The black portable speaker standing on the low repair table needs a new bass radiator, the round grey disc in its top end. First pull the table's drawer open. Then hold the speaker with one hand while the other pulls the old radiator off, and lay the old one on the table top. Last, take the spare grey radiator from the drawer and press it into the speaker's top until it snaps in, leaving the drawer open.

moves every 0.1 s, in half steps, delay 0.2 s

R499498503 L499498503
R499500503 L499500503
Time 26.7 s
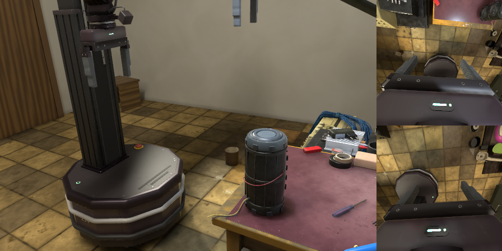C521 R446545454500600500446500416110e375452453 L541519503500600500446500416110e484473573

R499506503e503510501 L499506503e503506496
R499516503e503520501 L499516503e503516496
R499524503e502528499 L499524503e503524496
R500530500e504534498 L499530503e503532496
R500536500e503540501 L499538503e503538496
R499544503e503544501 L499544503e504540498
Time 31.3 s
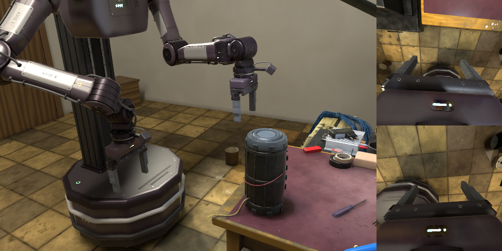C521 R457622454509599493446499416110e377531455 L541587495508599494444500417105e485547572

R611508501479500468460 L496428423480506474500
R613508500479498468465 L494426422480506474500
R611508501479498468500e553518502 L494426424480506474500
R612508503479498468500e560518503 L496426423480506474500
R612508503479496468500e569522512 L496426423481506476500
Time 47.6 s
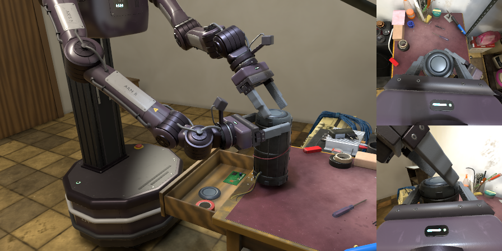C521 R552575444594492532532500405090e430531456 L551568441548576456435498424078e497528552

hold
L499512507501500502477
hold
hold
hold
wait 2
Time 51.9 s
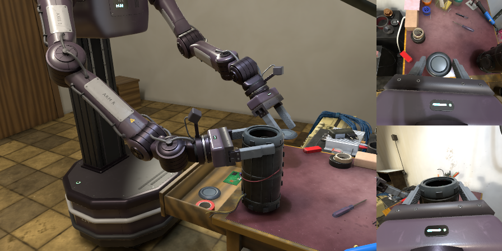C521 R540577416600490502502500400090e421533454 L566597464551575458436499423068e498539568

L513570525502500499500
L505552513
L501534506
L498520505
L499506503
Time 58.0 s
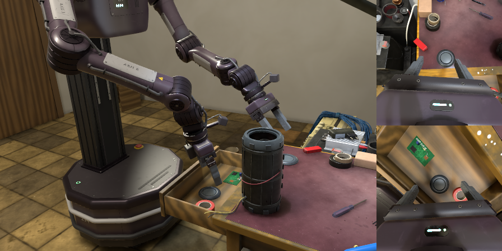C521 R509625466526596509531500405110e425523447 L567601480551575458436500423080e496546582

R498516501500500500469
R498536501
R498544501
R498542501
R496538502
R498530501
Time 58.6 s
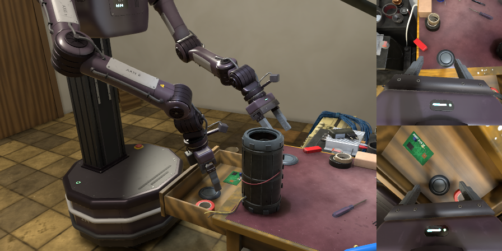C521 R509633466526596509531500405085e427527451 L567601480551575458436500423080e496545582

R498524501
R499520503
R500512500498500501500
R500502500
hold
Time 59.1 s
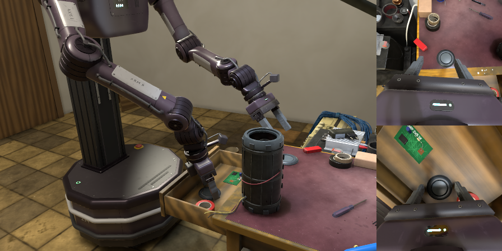C521 R509641466526596509531500405079e430530455 L567601480551575458436500423080e496545582

hold
R498498501500500500483
hold
hold
R500498500
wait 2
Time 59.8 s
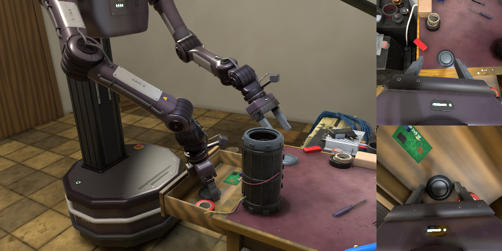C521 R509641466526596509532500405068e430530455 L567601480551575458436500423080e496545582

R498494501
R498472501
R500446500e488478472 L498498501
R501422502500502500500e483468464
R498406501500506500500e479466464
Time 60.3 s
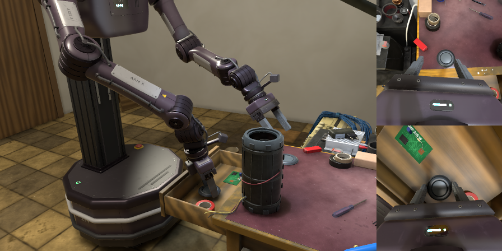C521 R509635466526596508531500405065e428527451 L567601480551575458436500423080e496546582

R499396498500512500500e478466466
R501394497501516502500
R499394498501518502500
R500394496500522500500
R499396494500524500500
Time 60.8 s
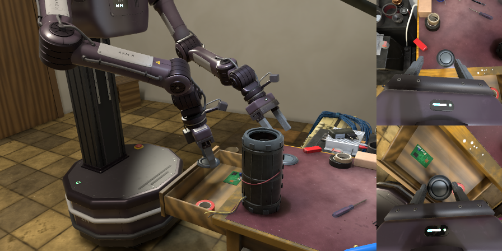C521 R509605465527596504518500402065e421518442 L567601480551575458436500423080e496546582

R501396493501524502500
R505396488501524502500e516466487
R511398478500526500500e523450484
R521406462500528500500e531432482
R531418448501528502500e537424485
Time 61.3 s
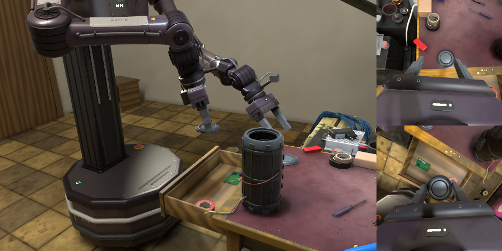C521 R510579461527596499497500400065e421508437 L567601480551575458436500423080e496546582

R541438431501528502500e539430493
R549456421500528500500e543432500
R552472414499526498500e544444507
R556480412499524498500
R555488411499524498500
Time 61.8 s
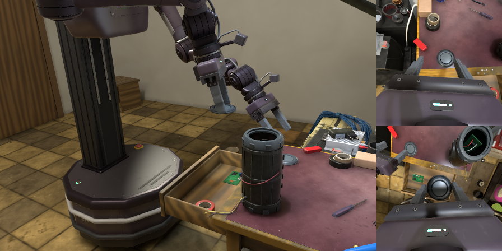C521 R523564439525596492469500405065e432490436 L567601480551575458436500423080e496546582

R554490413497522499500
R549492421497520499500
R545496430497518499500
R529510451497512499500
R514526475497506499500
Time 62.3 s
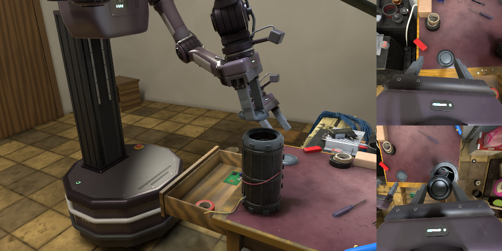C521 R536562418524596487452500412065e448486445 L567601480551575458436500423080e496546582

R503526492500504500500
R498512501
hold
hold
hold
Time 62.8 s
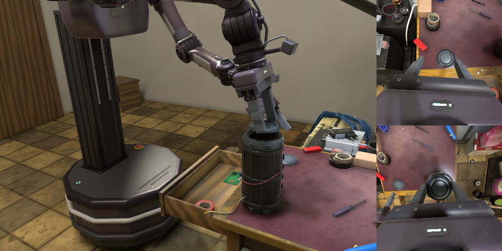C521 R539567415523596486449500414065e454488450 L567601480551575458436500423080e496546582

hold
R496498505
R495498507
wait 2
R493504504
R492510506
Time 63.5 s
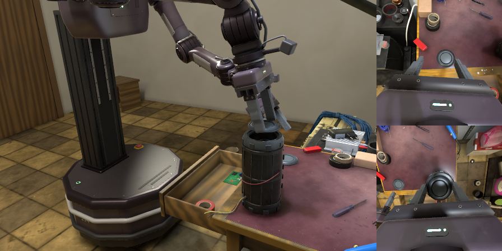C521 R538567415523596486449500414065e453488449 L567601480551575458436500423080e496546582

R494514505
R497514504
R497510504
R496504502
R496502502
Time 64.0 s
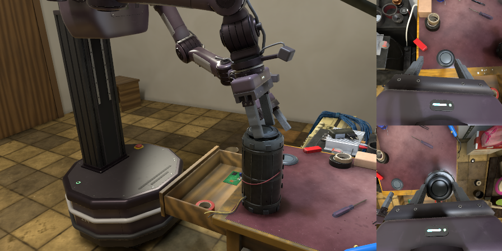C521 R538571416523596486449500414067e452490449 L567601480551575458436500423080e496546582

R496502502
R497502504
hold
R497502504
hold
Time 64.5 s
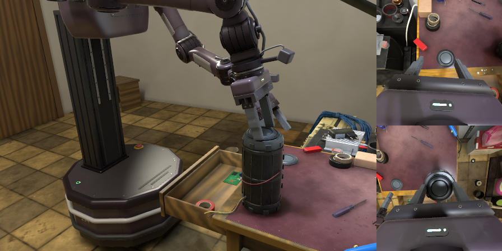C521 R538571416523596486449500414067e452490449 L567601480551575458436500423080e496546582

hold
R497502504500500500510
R497500504500500500508
hold
hold
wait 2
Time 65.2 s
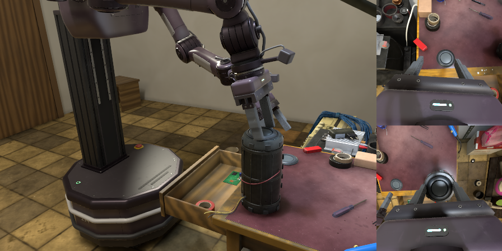C521 R538571416523596486449500414077e453490449 L567601480551575458436500423080e496546582

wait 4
R496498502
R498490501
R500482500
R501484502
hold
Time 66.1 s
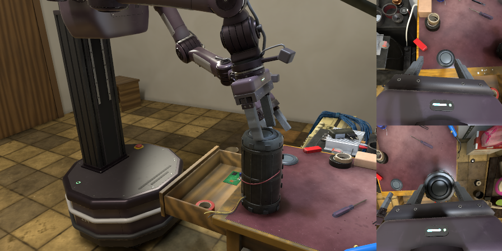C521 R538569415523596486449500414075e453490449 L567601480551575458436500423080e496546582

hold
R501502502
R503506501
R501508502
R498506501
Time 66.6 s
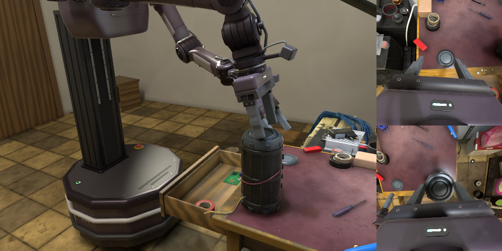C521 R539570415523596486449500414075e455490451 L567601480551575458436500423080e496546582

R496504502
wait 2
R496498505500500500487
hold
R497494504
R496490505
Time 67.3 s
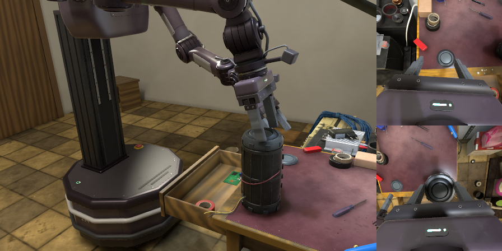C521 R539571415523596486449500414075e455490452 L567601480551575458436500423080e496546582

R492492506
R487496509
hold
R495500503
R497502504
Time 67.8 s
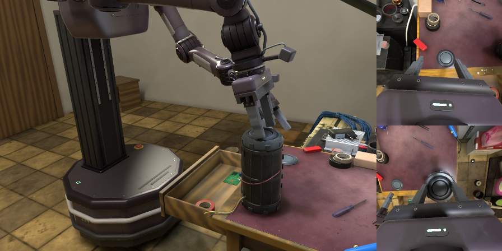C521 R538570416523596486449500414062e453490449 L567601480551575458436500423080e496546582

R497502504
R497502504
R497504504
hold
hold
R496498502
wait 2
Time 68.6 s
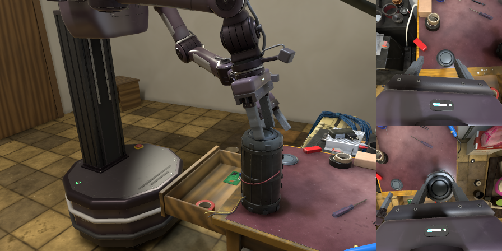C521 R538571416523596486449499414062e453490449 L567601480551575458436500423080e496546582

hold
R497500504500500500513
hold
R497502504
hold
hold
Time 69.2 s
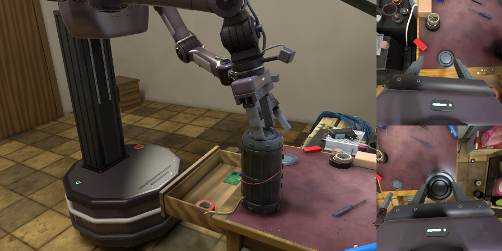C521 R538571416523596486449500414062e453490450 L567601480551575458436500423080e496546582

R497502504
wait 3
R497498504
R499494503
R499486503
R500482500
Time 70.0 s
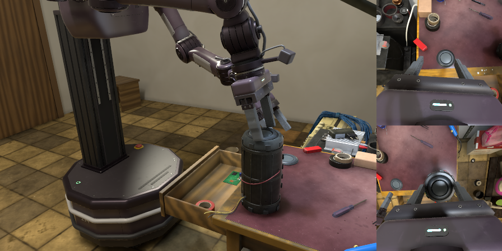C521 R538571416523596486449500414075e453490450 L567601480551575458436500423080e496546582

R498488501
hold
hold
R496498502499500498461
hold
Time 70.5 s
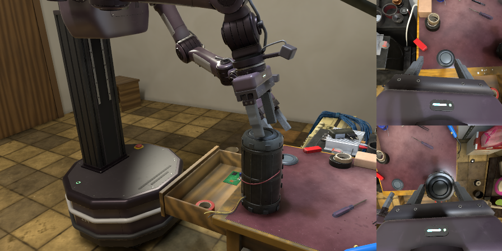C521 R538569415523596486449500414075e453489450 L567601480551575458436500423080e496546582

hold
hold
R497498504
hold
hold
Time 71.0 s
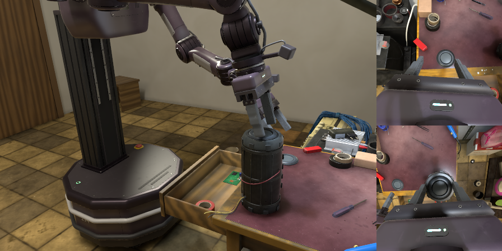C521 R538569415524596486449500414054e452490449 L567601480551575458436500423080e496546582

hold
R497502504
R497508504
R496510502
R496510502
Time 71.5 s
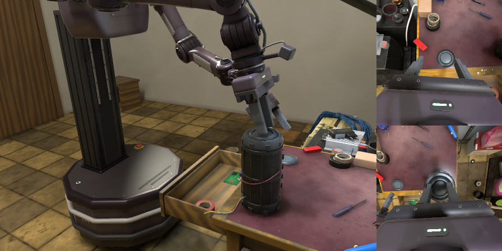C521 R538570416524596486449500414036e453490449 L567601480551575458436500423080e496546582

R496514502
R496520502
R496526502
R496532502
R496538502
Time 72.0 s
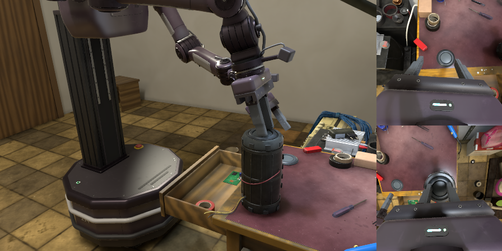C521 R538571416524596485449500414036e453491450 L566601480551575458436500423080e496546582

R496540502
hold
hold
R496518502501500502540 L501502497
R496496502501500502540
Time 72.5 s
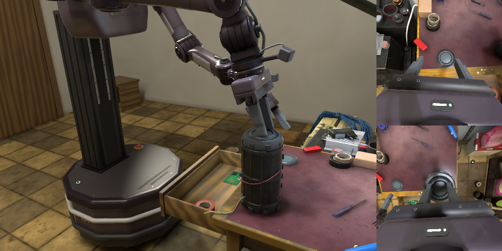C521 R538571416524596485449500414036e454491451 L566601480551575458436500423080e496546582

R496472502498500496540 L500498500
R496448505493500490540
R481448515490500485540
R467466524489500483534e415522449
R462478526489500483500e416536460
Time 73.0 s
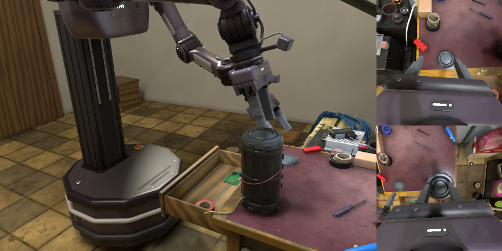C521 R537563417529594481449499414060e444489442 L567601480551575458436500423080e496546582

R457476531487500480500e413530466 L501500502
R448474538485500476500
R446476539485498476500
R455480535488498481500 L498498501
R473488525492500488500
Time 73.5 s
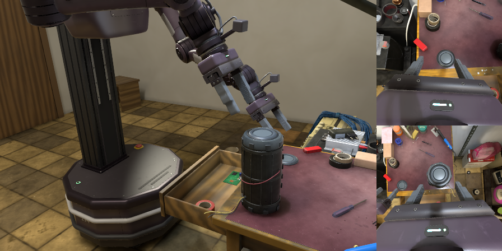C521 R524556424547583470448498415080e417496432 L567601480551575458436500423080e496546582

hold
R498500505
R499500503500498500500
hold
hold
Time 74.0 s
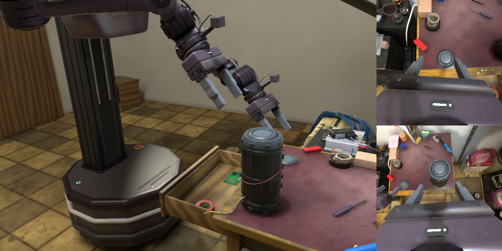C521 R520555427552579467448498414080e411496431 L567601480551575458436500423080e496546582

hold
hold
hold
hold
hold
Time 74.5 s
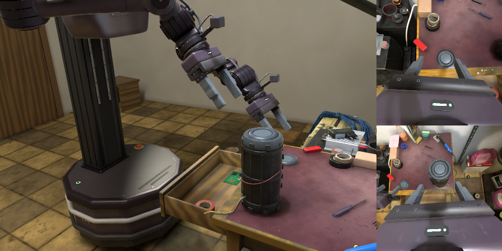C521 R520555427552579467449498414080e411496431 L567601480551575458436500423080e496546582

hold
hold
hold
